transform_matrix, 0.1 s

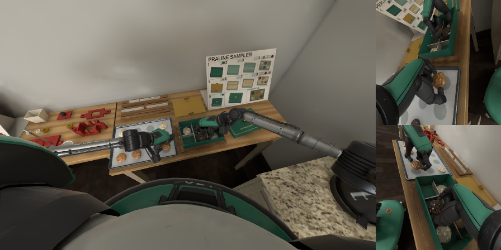R 392 -18 43, -24 12 -96, 40 92 1, 29, tips 14 15 125, 15 74 126, 7 43 71, -10 41 62, -21 39 56. L 318 157 32, 0 0 -100, -83 56 0, 25, tips 16 -19 107, 16 -74 107, 6 -44 66, -10 -41 59, -22 -41 54. Base. Head 8 56. Camera 73 10 610, 55 8 -83, 14 -99 0
right matrix: -0.886 0.398 -0.239 0.392 0.381 0.917 0.116 -0.018 0.266 0.012 -0.964 0.043; gripper: 0.029; thumb: 0.014 0.015 0.125; index: 0.015 0.074 0.126; middle: 0.007 0.043 0.071; ring: -0.010 0.041 0.062; little: -0.021 0.039 0.056
left matrix: -0.560 -0.828 -0.003 0.318 -0.828 0.560 0.003 0.157 -0.001 0.004 -1.000 0.032; gripper: 0.025; thumb: 0.016 -0.019 0.107; index: 0.016 -0.074 0.107; middle: 0.006 -0.044 0.066; ring: -0.010 -0.041 0.059; little: -0.022 -0.041 0.054
base: 0.000 0.000 0.000
head: 0.139 0.971

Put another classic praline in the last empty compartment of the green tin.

right matrix: -0.886 0.397 -0.238 0.393 0.380 0.918 0.116 -0.018 0.264 0.013 -0.964 0.033; gripper: 0.014; thumb: 0.014 0.018 0.124; index: 0.015 0.071 0.125; ring: -0.010 0.041 0.063
left matrix: -0.560 -0.828 -0.003 0.317 -0.828 0.560 0.003 0.157 -0.001 0.004 -1.000 0.032; gripper: 0.022; thumb: 0.017 -0.021 0.106; index: 0.017 -0.071 0.107; little: -0.021 -0.040 0.054
